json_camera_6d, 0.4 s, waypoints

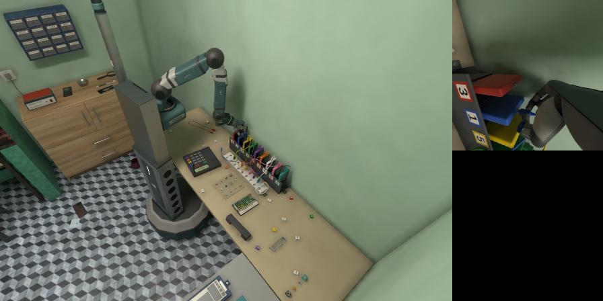R 121 -102 1575, 46 86 24, 70 -51 49, 1, tips 18 36 107, 18 58 108, 6 45 63. Base. Camera 1249, 1 -69 -73
{"arm": {"position": [0.121, -0.102, 1.575], "rotation": [-0.545, 0.058, 0.837, 0.704, -0.510, 0.494], "gripper": 0.001, "thumb": [0.018, 0.036, 0.107], "index": [0.018, 0.058, 0.108], "middle": [0.006, 0.045, 0.063]}, "base": [0.000, 0.000, 0.000]}

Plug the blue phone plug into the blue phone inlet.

{"arm": {"position": [0.120, -0.108, 1.572], "rotation": [-0.515, 0.021, 0.857, 0.723, -0.526, 0.448], "gripper": 0.000, "thumb": [0.019, 0.048, 0.100], "index": [0.021, 0.047, 0.101], "middle": [0.006, 0.046, 0.061]}, "base": [0.000, 0.000, 0.000]}
